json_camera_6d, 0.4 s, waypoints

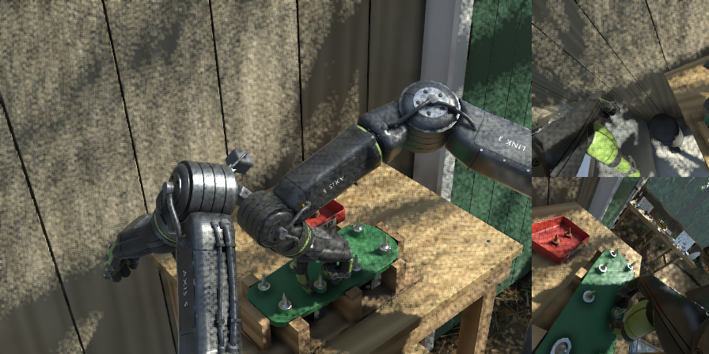R 92 172 1162, 7 81 58, 82 -38 42, 31, tips 15 24 124, 24 70 126, 6 70 125, -10 40 66, -22 39 59. L -140 138 950, 6 81 59, 85 27 -46, 96, tips 15 12 123, 21 -106 124, 4 -106 125, -13 -107 122, -28 -104 102. Base. Camera 918, -6 -81 -59
{"right": {"position": [0.092, 0.172, 1.162], "rotation": [-0.561, -0.446, 0.697, 0.824, -0.376, 0.423], "gripper": 0.031, "thumb": [0.015, 0.024, 0.124], "index": [0.024, 0.070, 0.126], "middle": [0.006, 0.070, 0.125], "ring": [-0.010, 0.040, 0.066], "little": [-0.022, 0.039, 0.059]}, "left": {"position": [-0.140, 0.138, 0.950], "rotation": [0.526, -0.523, 0.670, 0.848, 0.269, -0.456], "gripper": 0.096, "thumb": [0.015, 0.012, 0.123], "index": [0.021, -0.106, 0.124], "middle": [0.004, -0.106, 0.125], "ring": [-0.013, -0.107, 0.122], "little": [-0.028, -0.104, 0.102]}, "base": [0.000, 0.000, 0.000]}

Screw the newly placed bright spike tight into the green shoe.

{"right": {"position": [0.092, 0.173, 1.163], "rotation": [-0.989, -0.009, 0.150, 0.127, -0.588, 0.799], "gripper": 0.031, "thumb": [0.015, 0.024, 0.124], "index": [0.024, 0.070, 0.126], "middle": [0.006, 0.070, 0.125], "ring": [-0.010, 0.040, 0.066], "little": [-0.022, 0.039, 0.059]}, "left": {"position": [-0.140, 0.138, 0.950], "rotation": [0.526, -0.524, 0.670, 0.848, 0.270, -0.455], "gripper": 0.096, "thumb": [0.015, 0.012, 0.123], "index": [0.021, -0.106, 0.124], "middle": [0.004, -0.106, 0.125], "ring": [-0.013, -0.107, 0.122], "little": [-0.028, -0.104, 0.102]}, "base": [0.000, 0.000, 0.000]}
